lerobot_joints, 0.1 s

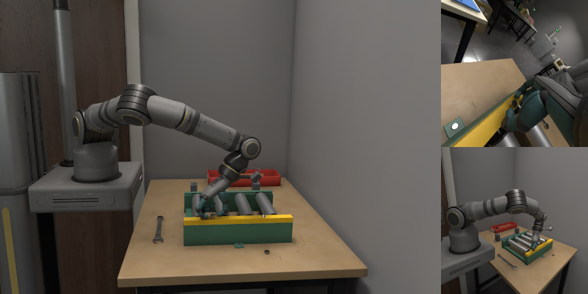R joints 57 68 60 85 115 -101 -1, 408 -188 74, 0 0 -100, -95 -30 0, 15, tips 14 20 90, 15 59 91, 5 36 62. Torso joints 579. Base. Camera 343 -1092 465, 9 97 -21, 100 -9 1
{"j1.pos": 57.4, "j2.pos": 68.4, "j3.pos": 60.3, "j4.pos": 85.2, "j5.pos": 115.4, "j6.pos": -101.5, "j7.pos": -1.4, "grip.pos": 18, "thumb_x.pos": 14.0, "thumb_y.pos": 20.2, "thumb_z.pos": 90.2, "index_x.pos": 14.5, "index_y.pos": 58.8, "index_z.pos": 91.2, "middle_x.pos": 5.2, "middle_y.pos": 36.4, "middle_z.pos": 61.8, "t1.pos": 579.2, "forward.pos": 0.0, "left.pos": 0.0, "turn_left.pos": 0.0}

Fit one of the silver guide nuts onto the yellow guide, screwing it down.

{"j1.pos": 61.6, "j2.pos": 61.9, "j3.pos": 62.0, "j4.pos": 103.1, "j5.pos": 99.0, "j6.pos": -92.7, "j7.pos": -23.0, "grip.pos": 18, "thumb_x.pos": 14.2, "thumb_y.pos": 20.1, "thumb_z.pos": 90.2, "index_x.pos": 14.6, "index_y.pos": 58.7, "index_z.pos": 91.2, "middle_x.pos": 5.2, "middle_y.pos": 36.7, "middle_z.pos": 61.7, "t1.pos": 578.8, "forward.pos": 0.0, "left.pos": 0.0, "turn_left.pos": 0.0}
